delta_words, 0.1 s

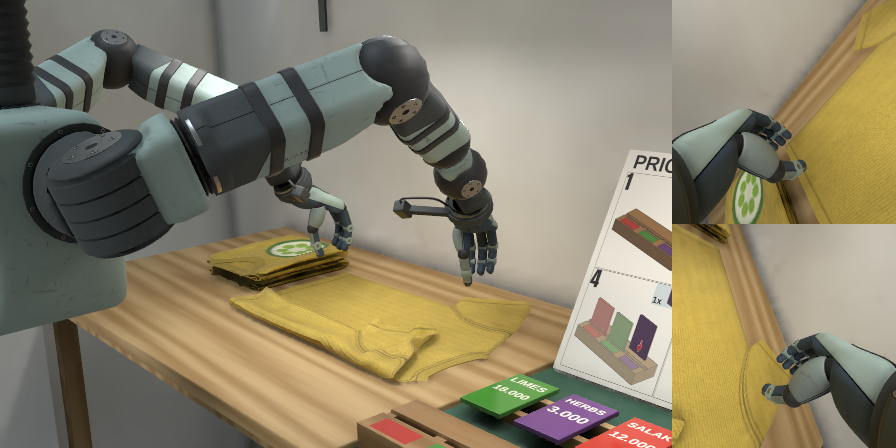R 179 391 1285, 2 100 6, 36 -6 93, 34, tips 12 16 104, 18 63 105, 3 63 105, -11 63 102. L -28 390 1470, 5 100 4, -80 6 -60, 34, tips 13 -16 104, 17 -62 105, 3 -62 105, -11 -63 102. Base. Camera 465, -1 23 97, 100 5 0

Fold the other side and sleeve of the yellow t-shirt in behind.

R away 2 tipaway 0 open 1t500500500i500500500m500500500r500501500 L left 1 down 1 away 2 tipaway 0 open 1t500500500i500500500m500500500r500499500 B530518500
